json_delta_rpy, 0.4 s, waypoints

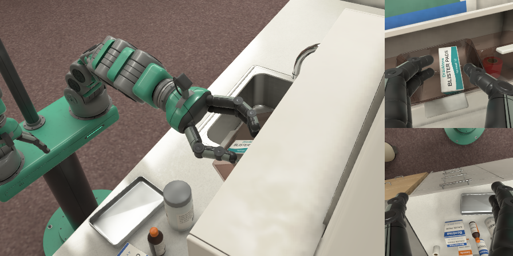R 414 -214 1161, 0 0 -100, 0 100 0, 126, tips 0 -75 146, 12 74 147, -12 74 147. L 948 -1 1424, 100 -1 -10, -3 -97 -24, 46, tips 0 32 146, 12 -31 147, -12 -31 147. Camera 1163 -344 1865, -48 51 -71, 76 65 -5

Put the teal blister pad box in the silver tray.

{"right": {"position": {"x": -0.3, "y": -0.2, "z": -0.2}, "rotation": {"roll": 0.0, "pitch": 0.1, "yaw": 0.0}}, "left": {"position": {"x": 13.5, "y": -0.9, "z": -1.0}, "rotation": {"roll": 0.0, "pitch": -0.4, "yaw": 0.2}, "grip": 0.23, "thumb": {"thumb_x": 0.0, "thumb_y": -11.0, "thumb_z": 0.0}, "index": {"index_x": 0.0, "index_y": 11.0, "index_z": 0.0}, "middle": {"middle_x": 0.0, "middle_y": 11.0, "middle_z": 0.0}}}
